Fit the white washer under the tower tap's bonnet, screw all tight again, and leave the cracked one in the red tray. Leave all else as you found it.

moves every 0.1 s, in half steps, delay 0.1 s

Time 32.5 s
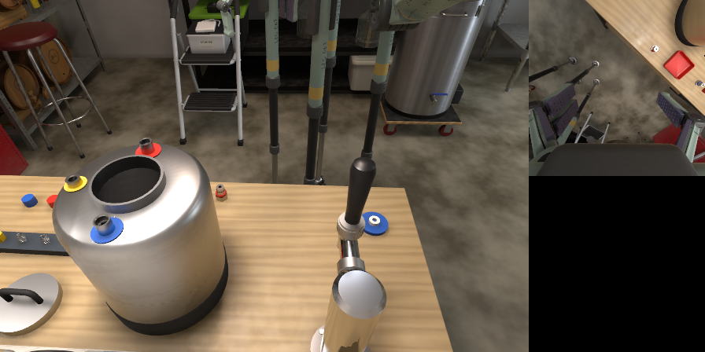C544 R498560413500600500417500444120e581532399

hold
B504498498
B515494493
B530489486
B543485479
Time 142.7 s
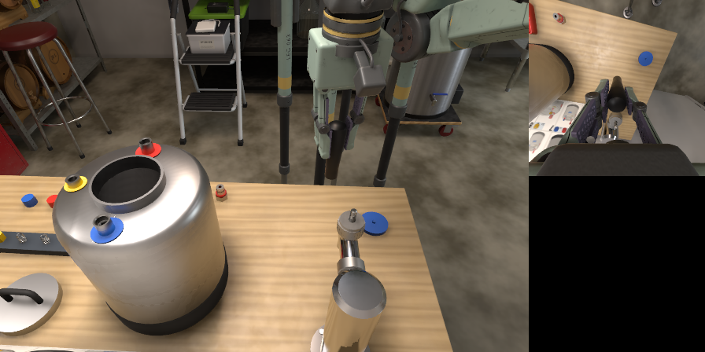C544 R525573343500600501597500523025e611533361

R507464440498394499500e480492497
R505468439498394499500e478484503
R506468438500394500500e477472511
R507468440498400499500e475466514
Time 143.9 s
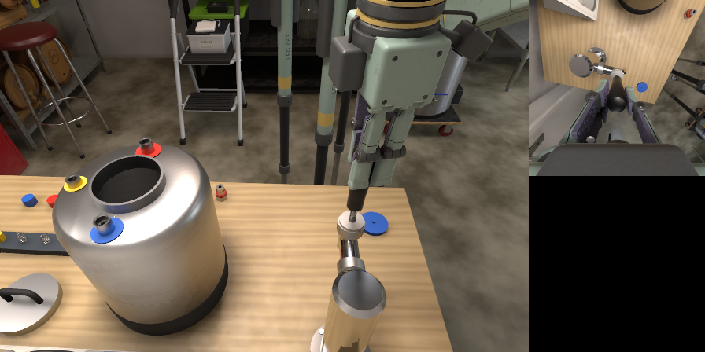C544 R528563318500600500484500599025e603526363

R500502500
R500512500
R501522498
R501524498
R500520500500502500500
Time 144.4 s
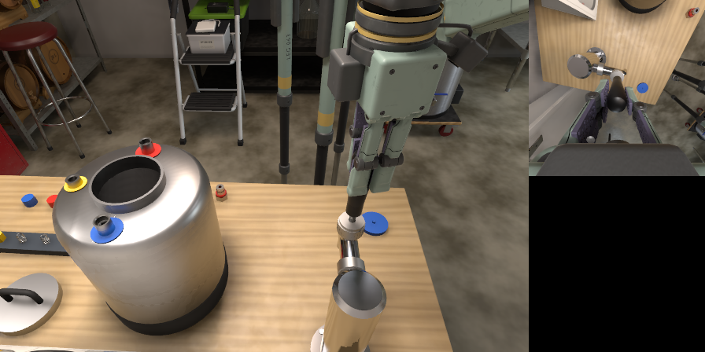C544 R528566318500600500484500599025e603527363

R500510500500516500500
R498502499499536502500
R498502499500568500500
R498502499500596500500
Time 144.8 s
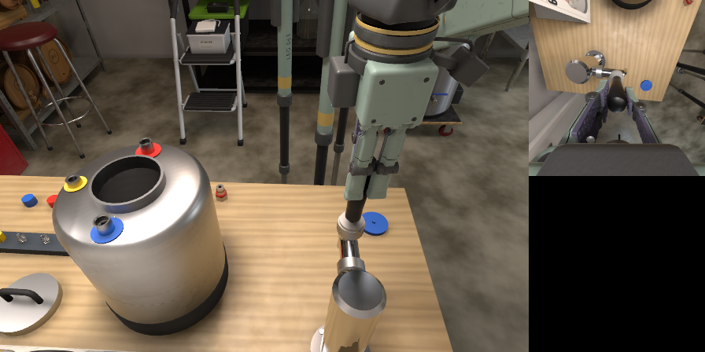C544 R528568318500600500503500600025e604528362

R498502499500608500500
R498502499500608500500
R497502500500610500500e497534483
R497502500500610500500
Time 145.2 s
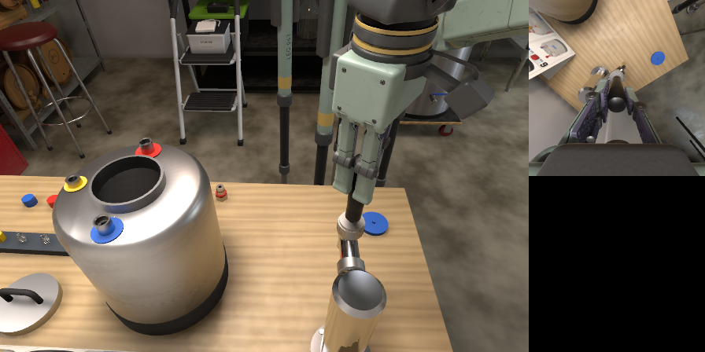C544 R528568318500600500573500568025e604533359

R497502500502612501500
R497502500502610501500
R499502502500608500500
R499502502500610500500e501510496
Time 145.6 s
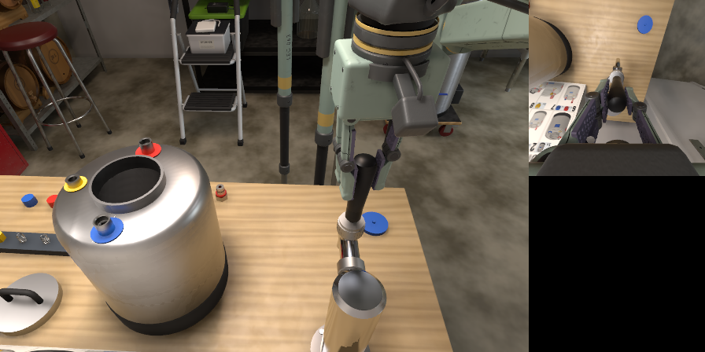C544 R528568318500600500600500495025e603539356

R499502502500612500500e501502498
R499502502500610500500
R500502503500610500500e500502500
R500502503500612500500e503498502
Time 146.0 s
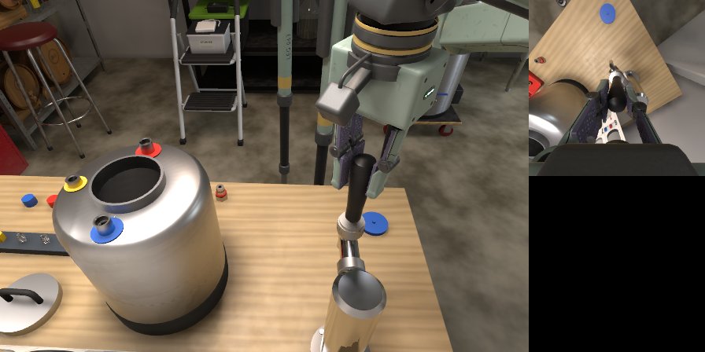C544 R528568318500600500564500423025e603541355

R500502503500608500500
R500502503500610500500e503500500
R500502503500612500500e503494502
R502502501500612500500
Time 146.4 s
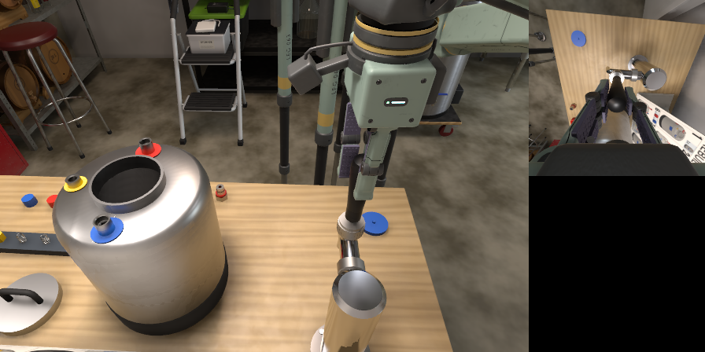C544 R528568318500600500488500401025e603541355

R502502501500610500500e503496502
R502502501500612500500
R503502500500610500500
R503502500500608500500e503496502
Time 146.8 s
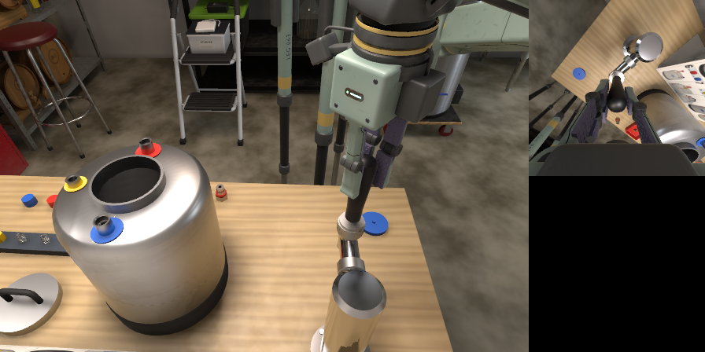C544 R528568318500600500420500440025e603541355

R503502500500612500500
R503502500498610499500
R501502498500608500500e500496503
R501502498500610500500
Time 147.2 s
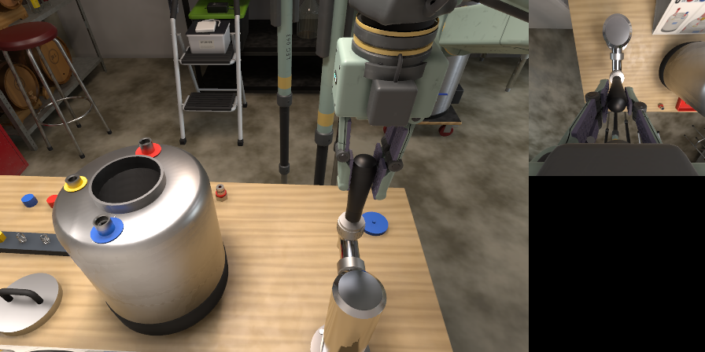C544 R528568318500600500402500518025e603542355

R501502498500610500500
R501502498500604500500
R501502498500564500500
hold
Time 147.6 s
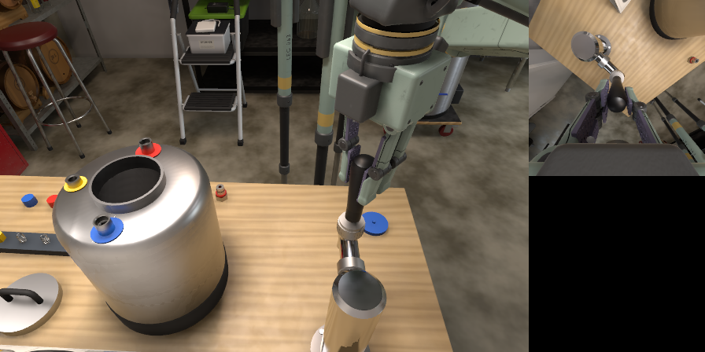C544 R528568318500600500441500580025e603543354

hold
R501502498500500500500
hold
R501502498500498500511
R501502498500494500500
R501502498500482500500
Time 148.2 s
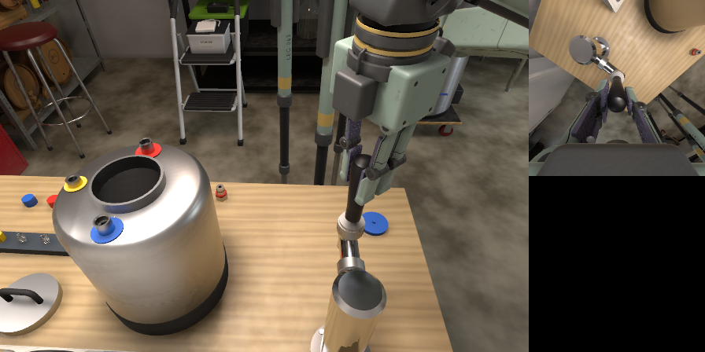C544 R528568318500600500444500583026e603544354

R498500499500446500500
R497498500500410500500
R499498502500392500500e508472513
R502500501500388500500
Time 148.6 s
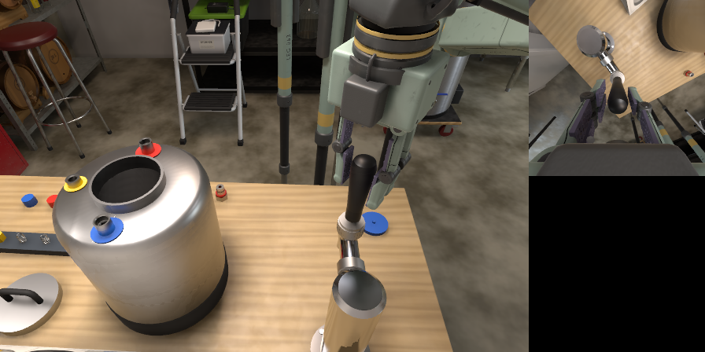C544 R528568318500600500418500557036e603542355

R500500500500390500500
R500500500500390500500
R500500500500388500500
R500498500500388500500
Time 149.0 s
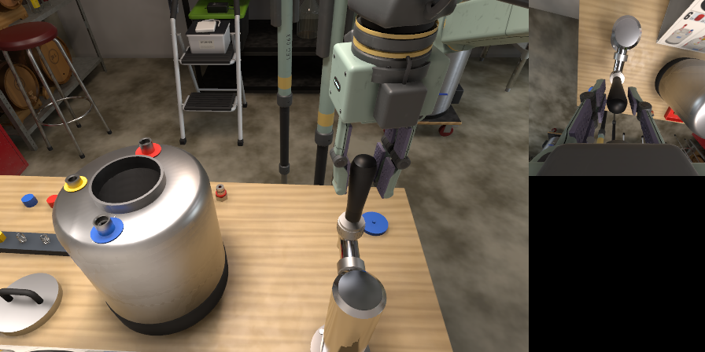C544 R528568318500600500402500478036e604536358

R500498500500388500500
R500500500500388500500e502490507
R500500500500388500500
R500500500500388500500e502500501
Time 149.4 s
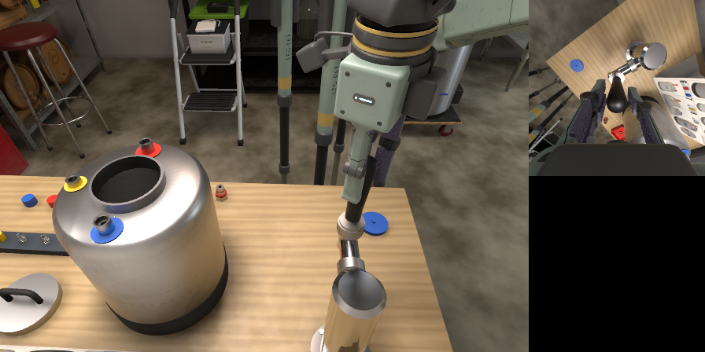C544 R528568318500600500451500413036e604532360

R500498500500390500500e501502498
R500500500500388500500e502508497
R501500498498388499500e501504498
R500500500500388500500
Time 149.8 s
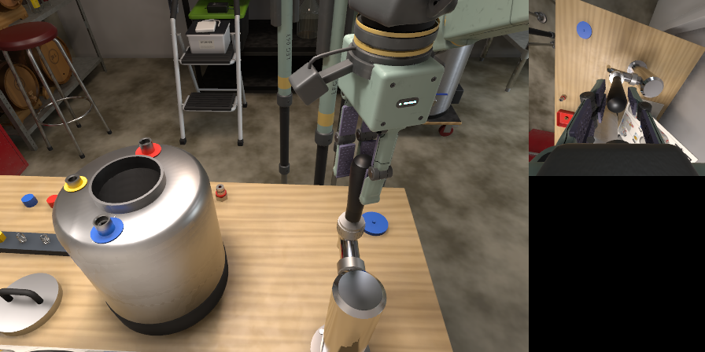C544 R528568318500600500530500405036e604532360

R499500502500390500500e502500501
R500500500500390500500
R500500500500390500500e501504498
R500498500500388500500
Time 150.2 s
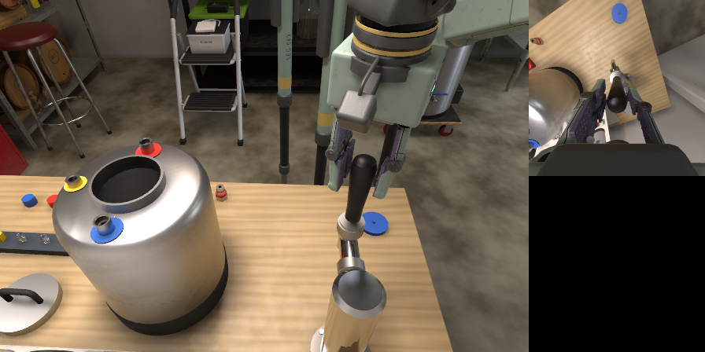C544 R528568318500600500591500458036e604531360

R500500500500388500500e501508496
R500500500500388500500
R500502500500388500500e500504497
R500500500498388499500e498502499
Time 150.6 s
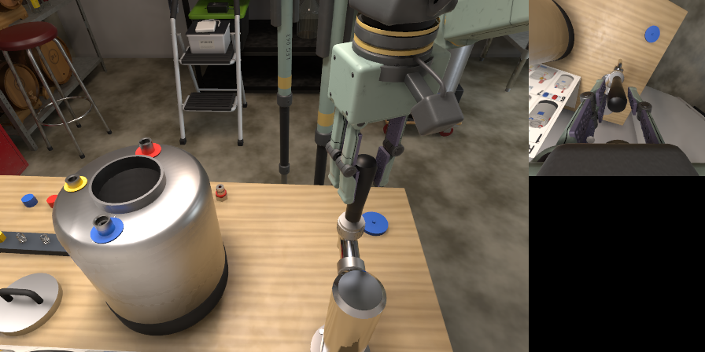C544 R528568318500600500593500538036e605531360

R500500500500388500500e499498502
R500500500500388500500e500500500
R500498500500390500500
R500500500500396500482
